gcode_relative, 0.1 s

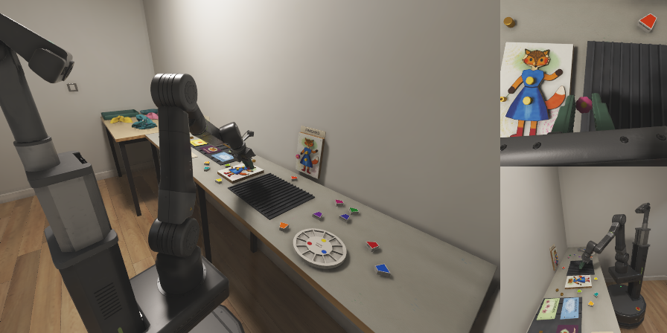R 559 160 888, 50 -1 -87, 0 -100 0, 23. Base. Camera -177 -565 1342, 65 64 -40, 70 -72 -1

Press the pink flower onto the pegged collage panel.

G91 G1 X3.2 Y24.4 Z-1.9 A0.1 B-0.4 C2.4 S11.1
